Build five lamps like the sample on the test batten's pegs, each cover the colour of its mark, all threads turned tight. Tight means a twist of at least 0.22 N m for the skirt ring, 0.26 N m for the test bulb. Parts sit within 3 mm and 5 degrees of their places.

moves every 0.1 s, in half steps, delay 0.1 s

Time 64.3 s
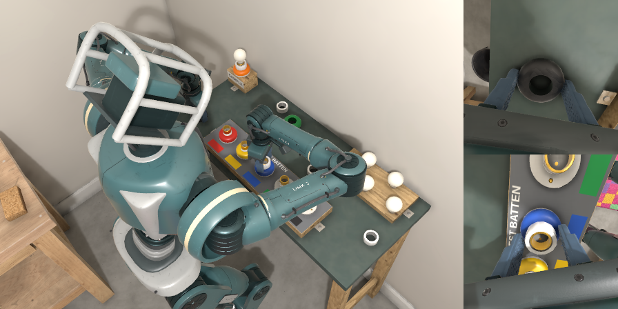C554 R494784445500600500465500406050e543717388 L437799513500600500564500423062e370711513

R500500500500380500500
R500500500499380502500
R500500500499380502500
R499500502500380500500
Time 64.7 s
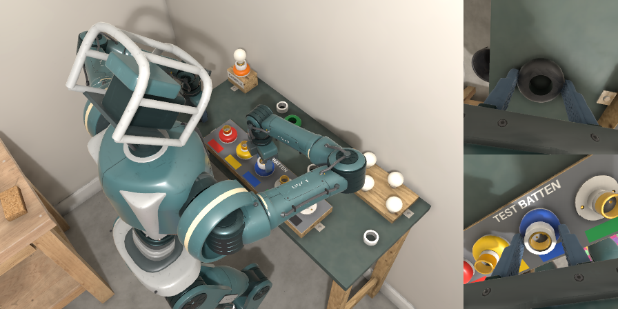C554 R494785445500600500560500420050e543714389 L437799513500600500564500423062e370711513

R500500500500380500500
R500500500498378499500
R500500500498388499484
R500498500499428502500
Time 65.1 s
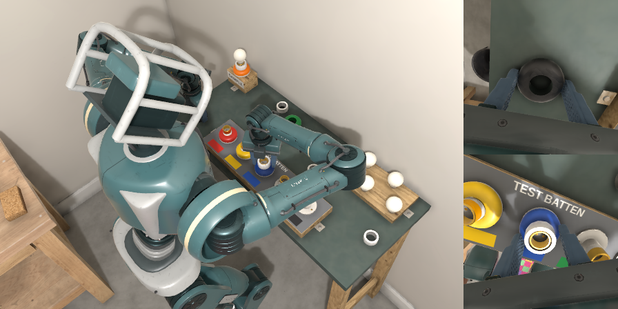C554 R494785445500600500600500493044e542712390 L437799513500600500564500423062e370711513

hold
R500500500500496500500
R500500500500508500500
R500500500500542500491
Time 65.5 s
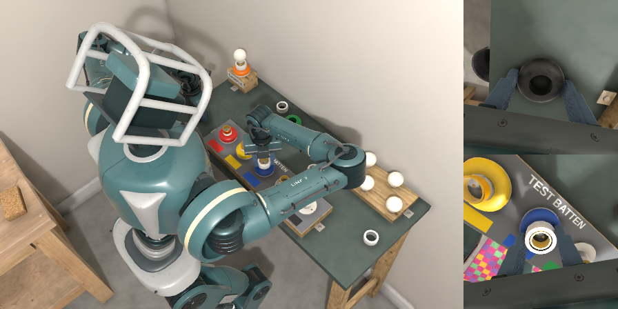C554 R494785445500600500600500505040e542712390 L437799513500600500564500423062e370711513

R502500501500582500500e501500498
R500500500501606498500
R500500500501616498500
R500500500501620498500
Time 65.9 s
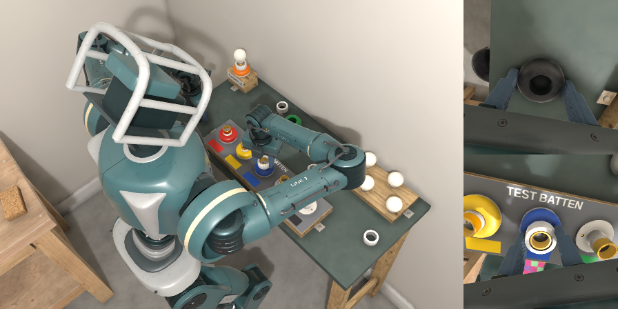C554 R493785445500600500579500438039e542713390 L437799513500600500564500423062e370711513

R502500501500622500500
R502500501502622501500
R503500500503620500500
R501500498501620498500
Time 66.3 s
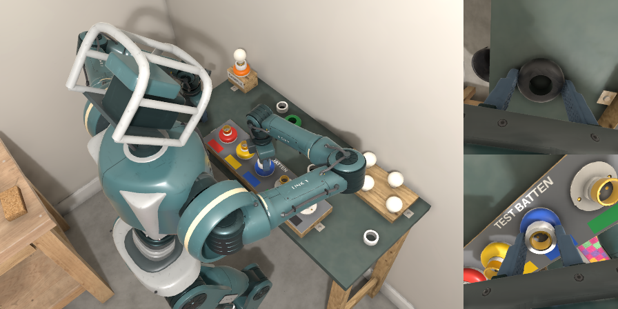C554 R494785445499600500513500401039e542715389 L437799513500600500564500423062e370711513

R500500500501622498500
R500500500501622498500
R501500498500620500500
R503500500500620500500e498512499
